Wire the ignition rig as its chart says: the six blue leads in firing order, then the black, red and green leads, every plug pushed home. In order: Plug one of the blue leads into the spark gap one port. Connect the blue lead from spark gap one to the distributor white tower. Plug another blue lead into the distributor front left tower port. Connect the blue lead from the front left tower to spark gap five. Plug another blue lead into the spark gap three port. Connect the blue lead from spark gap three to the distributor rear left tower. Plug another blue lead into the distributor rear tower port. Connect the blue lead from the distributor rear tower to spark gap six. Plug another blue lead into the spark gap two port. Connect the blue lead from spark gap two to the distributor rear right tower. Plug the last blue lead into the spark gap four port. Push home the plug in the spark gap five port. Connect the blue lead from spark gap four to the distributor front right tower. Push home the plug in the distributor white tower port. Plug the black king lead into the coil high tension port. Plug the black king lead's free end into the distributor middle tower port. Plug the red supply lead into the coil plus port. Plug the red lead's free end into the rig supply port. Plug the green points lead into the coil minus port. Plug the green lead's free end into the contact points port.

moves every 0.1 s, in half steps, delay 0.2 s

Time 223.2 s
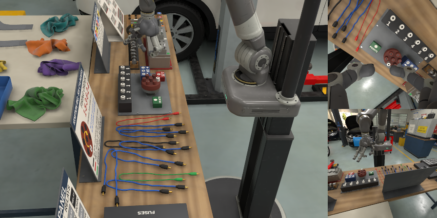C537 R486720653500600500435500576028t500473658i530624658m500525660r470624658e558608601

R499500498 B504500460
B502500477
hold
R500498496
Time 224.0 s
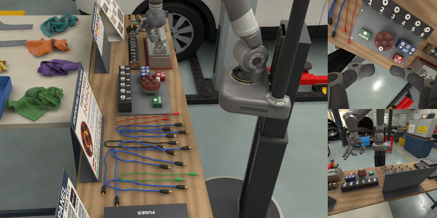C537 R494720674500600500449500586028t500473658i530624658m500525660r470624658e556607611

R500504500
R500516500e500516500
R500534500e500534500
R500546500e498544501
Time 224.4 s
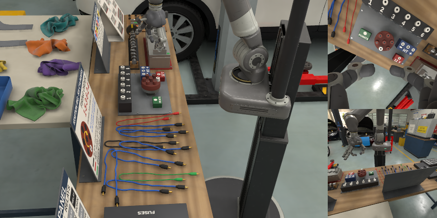C537 R494721674500600500449500586028t500473658i530624658m500525660r470624658e555608610

R500550500e496544500
R500546500e497542499
R499540498e502540499
R499536498e504538500
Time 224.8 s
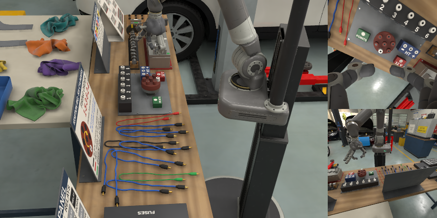C537 R494731674500600500449500586028t500473658i530624658m500525660r470624658e555616610

R500526500e509536500
hold
hold
hold
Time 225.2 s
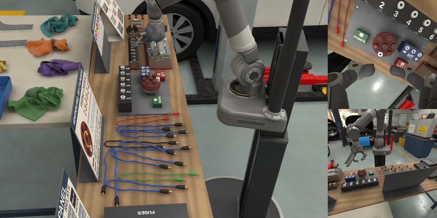C537 R493738674500600500449500586028t500473658i530624658m500525660r470624658e555625611

R500504500
hold
R503502497
R504504485500504500500
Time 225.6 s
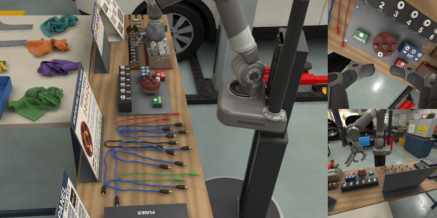C537 R493738674500600500449500586028t500473658i530624658m500525660r470624658e556625611

R507508466502508499500
R512516438504514498500
R515522416505520498500
R518526402505522496500
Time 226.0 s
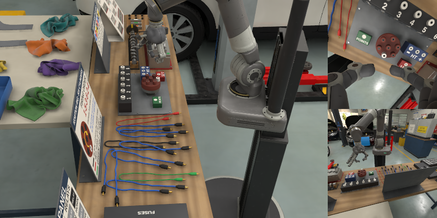C537 R495739669500600501453500588028t500473658i530624658m500525660r470624658e558624609

R520528397505524496500
R520528393505526496500
R520528393504526494500
R519528395504526494500e513500470
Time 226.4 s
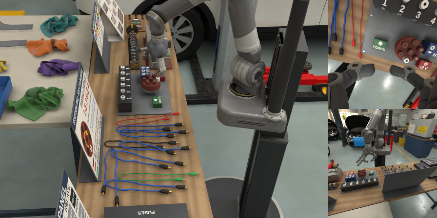C537 R499745647503600505469497595028t500473658i530624658m500525660r470624658e567621605

R519530395504526494500e509504465
R520530393502526495500e505506463
R521528394502524495500
R519528395502524495500
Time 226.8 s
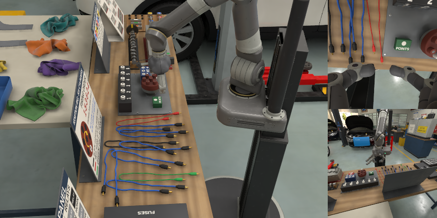C537 R503751624509599507489494599028t500473658i530624658m500525660r470624658e572621599

R519528395501526493500
R519528395501526493500
R519528395502526495500
R519528395500524496500
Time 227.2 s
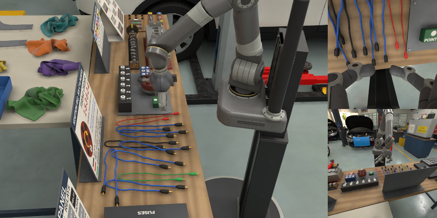C537 R508758600514599508508491599028t500473658i530624658m500525660r470624658e571623588

R519528395499524494500
R516524399499522494500
R513522407498518496500e500524447
R510526425497512499500
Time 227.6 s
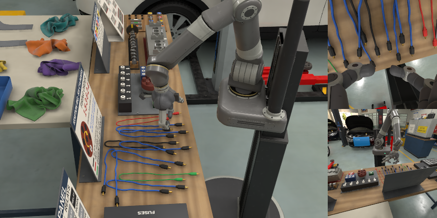C537 R512764577520598507526488596028t500473658i530624658m500525660r470624658e571628575

R504528446497506499500
R499524470
R499518487
hold
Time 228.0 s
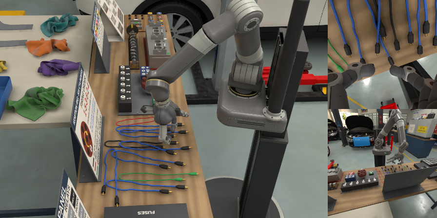C537 R514770562522597505533487594028t500473658i530624658m500525660r470624658e570633564

R501502502
R500500500500502500500
R500500500
hold
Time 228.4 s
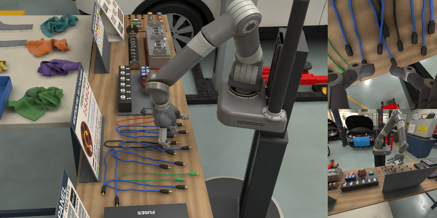C537 R514771562522597504533488594028t500473658i530624658m500525660r470624658e569635563

R499500503499500498500
R498506501498502495500
R498514501495506489500
R496524502493510479500
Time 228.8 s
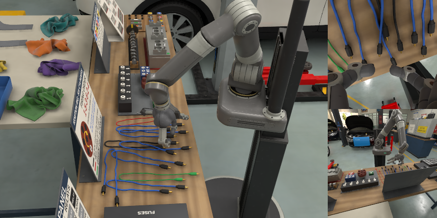C537 R514772562523597504534488593028t500473658i530624658m500525660r470624658e569635563

R495530504490514474500
R495534504488514473500
R495534504488514473500
R495534504488516473500
